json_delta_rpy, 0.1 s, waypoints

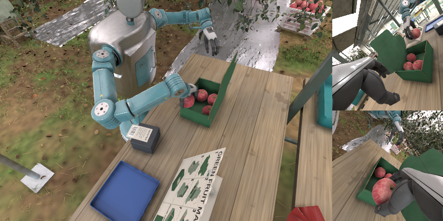R 505 -182 168, -1 1 -100, 29 96 1, 62, tips 15 7 125, 22 85 126, 4 82 126. L 494 208 203, 24 -23 -94, -68 65 -33, 59, tips 15 -10 124, 22 -84 125, 4 -84 125. Base. Camera 698 -720 810, -32 54 -78, 89 44 -6

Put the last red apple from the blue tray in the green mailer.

{"right": {"position": {"x": 6.8, "y": 30.4, "z": -0.5}, "rotation": {"roll": 0.1, "pitch": -0.1, "yaw": 3.0}, "grip": 0.49, "thumb": {"thumb_x": 0.7, "thumb_y": 14.9, "thumb_z": -0.4}, "index": {"index_x": -0.4, "index_y": -8.6, "index_z": -0.2}, "middle": {"middle_x": 0.2, "middle_y": -5.2, "middle_z": -0.7}}, "left": {"position": {"x": 0.6, "y": 0.0, "z": 0.1}, "rotation": {"roll": -0.1, "pitch": 0.0, "yaw": 0.0}, "thumb": {"thumb_x": -0.3, "thumb_y": 0.2, "thumb_z": 0.0}, "index": {"index_x": 0.0, "index_y": -0.2, "index_z": 0.0}, "middle": {"middle_x": 0.0, "middle_y": -0.2, "middle_z": 0.0}}, "base": {"forward": 0.0, "left": -0.1, "turn_left": 0.0}}
